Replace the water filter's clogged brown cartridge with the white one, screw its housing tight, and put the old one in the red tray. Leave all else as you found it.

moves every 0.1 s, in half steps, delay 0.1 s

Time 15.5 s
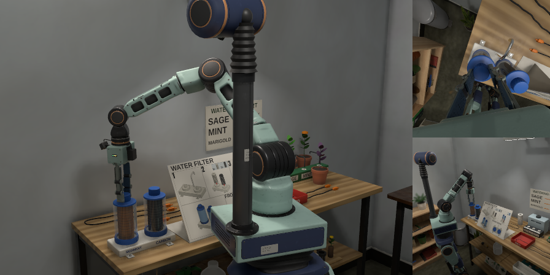C513 R425644638500600500530500595042e506541634

R502502499
R502502499500510500500
R502500499500552500500
R500500500503594500500
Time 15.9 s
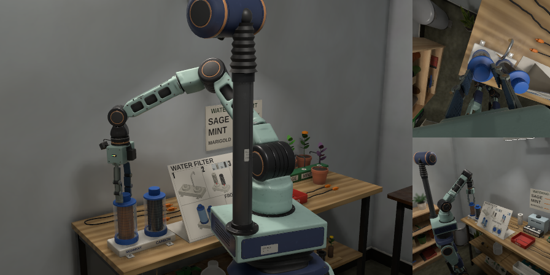C513 R425644638500600500538500592053e506540632

R500500500503614500500
R502500499500618500500
R500500500500616500500
R500500500503616500500
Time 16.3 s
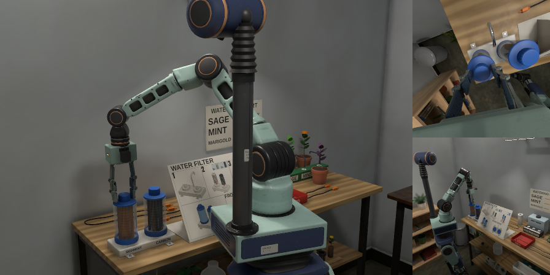C513 R425644638500600500591500542053e504537627

R500500500503620500500
R500500500500620500500
R500500500500620500500
R500500500502616499500
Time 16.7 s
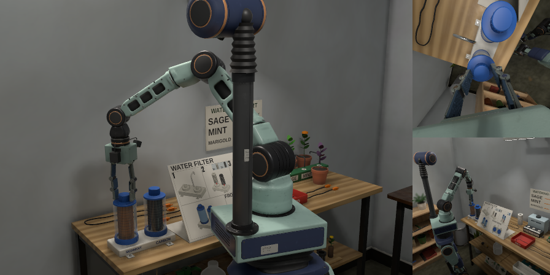C513 R425644638500600500589500455053e501534620

R500500500503616500500
R500500500503618500500
R500500500501618502500
R500500500500620500500
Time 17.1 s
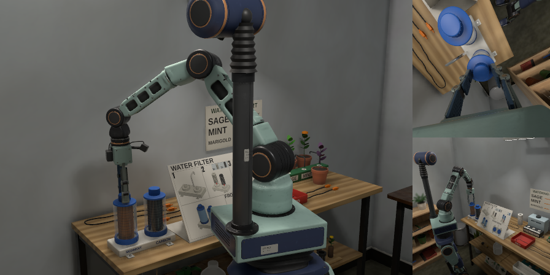C513 R425644638500600501522501402053e498531613

R503500500500618500500
R500500500502618499500
R500500500502616499500
R500500500503618500500
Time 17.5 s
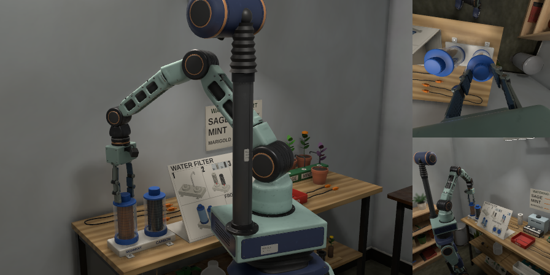C513 R425644638500600500437500422053e495530607

R500500500503618500500
R500500500501618502500
R500500500501620502500
R500500500502620499500
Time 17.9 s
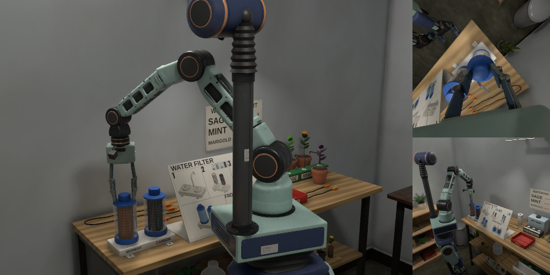C513 R425644638500600500401500512053e491530599

R500500500502620499500
R500500500503618500500
R500500500501616502500
R500500500501618502500
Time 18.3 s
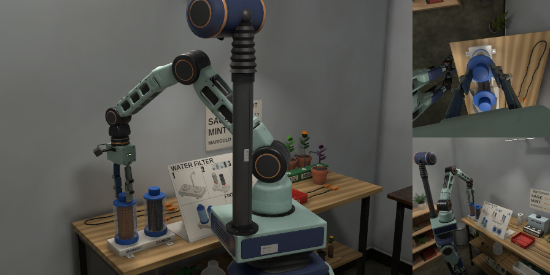C513 R425644638500600501448500585053e488531593

R500500500502618499500
R500500500502610499472
R500500500500568500500
hold
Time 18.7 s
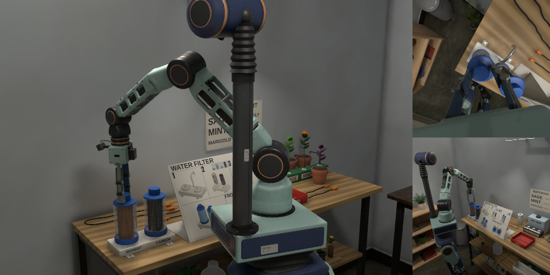C513 R425644638500600500521500598053e485533589

hold
hold
R500500500500500500500
R500500500500492500500
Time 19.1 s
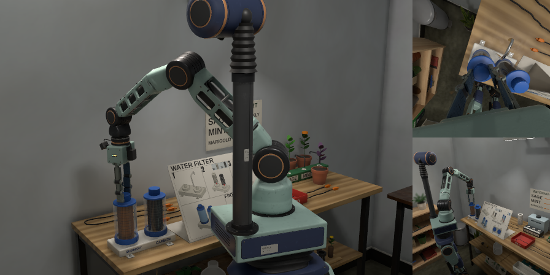C513 R425644638500600500531500595040e485533588

R500500500500450500500
R500500500500406500500
R500500500500384500500
R501500502500382500500
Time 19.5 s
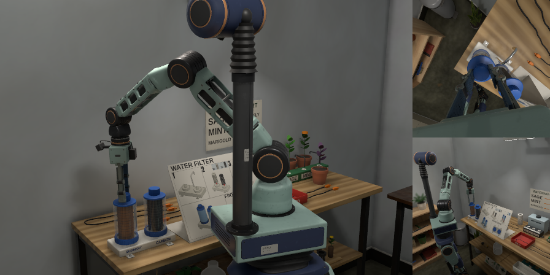C513 R425644638500600500495500600040e486532591

R501500502497382500500
R501500502497380500500
R500500503497380500500
R500500503497382500500
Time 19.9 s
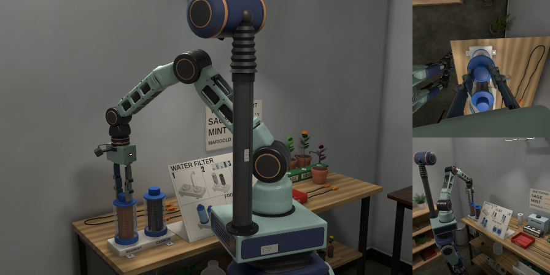C513 R425644637500600501419499558040e490530596

R500500503497382497500
R500500503497380497500
R498500504497384497500
R497500503500382497500
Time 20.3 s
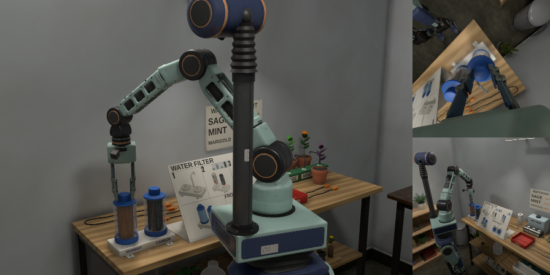C513 R425644637499600501404499473040e494530603

R497500503500382497500
R497500503500380497500
R497500503500380500500
R496500501500380500500
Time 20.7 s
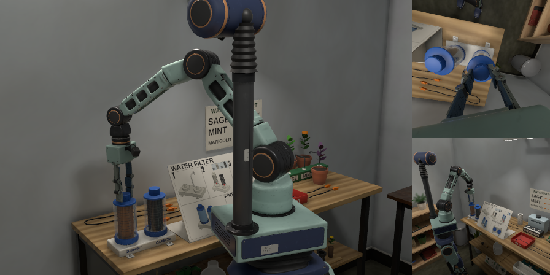C513 R426644638500600500472500404040e497531611

R496500501500382500500
R496500501498382501500
R497500500497380500500
R497500500497382500500
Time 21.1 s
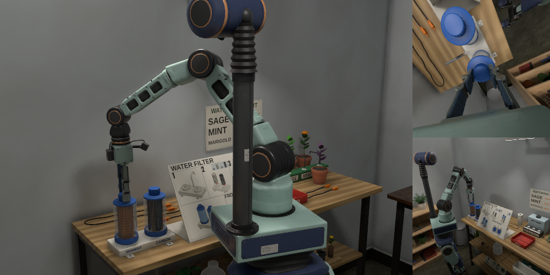C513 R426643638500600501548501413040e499532616

R497500500497384500500
R497500500496382498500
R496500498496384498500
R497500500497382497500
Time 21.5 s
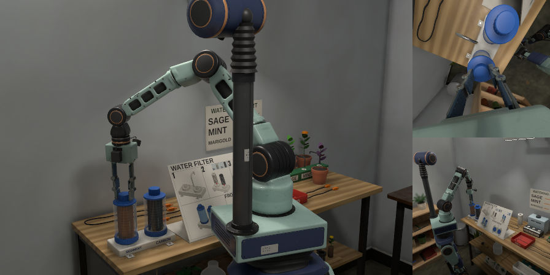C513 R425643638499600501599501483040e503534622

R497500500497382497500
R497500500497382497500
R499500498500382497500
R499500498500392497500
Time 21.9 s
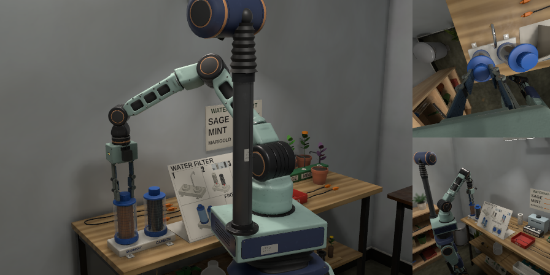C513 R425643638499600500574500567040e506538630

R499500498500432497500
R499500498502474499500
hold
hold
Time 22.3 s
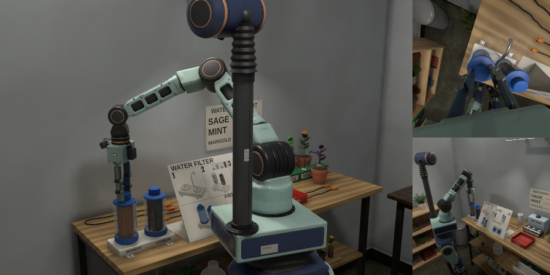C513 R425643638500600500531500595040e507541634

R499500498500500500513
hold
hold
hold
